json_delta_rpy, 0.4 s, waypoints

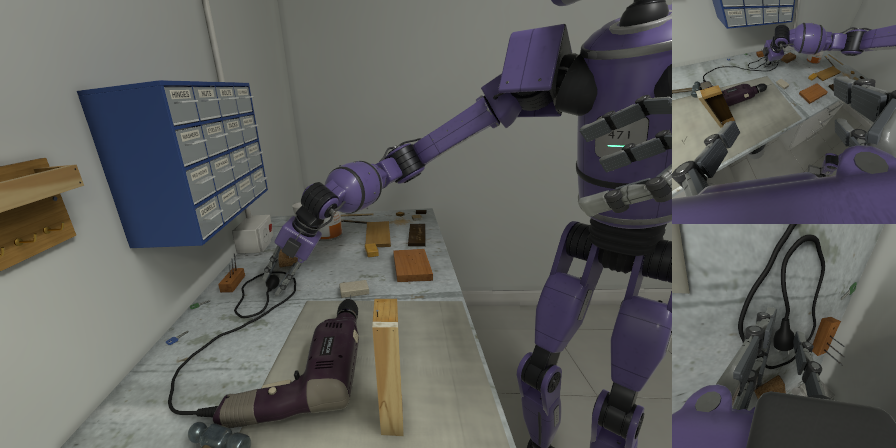R 665 -510 898, 40 -42 -82, 54 -62 57, 34. L 472 88 1197, 12 -87 -48, -91 -28 30, 128. Camera 986 257 1331, -53 -77 -35, -80 60 -10

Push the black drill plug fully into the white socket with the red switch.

{"right": {"position": {"x": 4.6, "y": -6.9, "z": -8.1}, "rotation": {"roll": -0.1, "pitch": -0.2, "yaw": -0.2}, "grip": 0.00}, "left": {"position": {"x": 0.6, "y": -0.8, "z": 0.1}}}
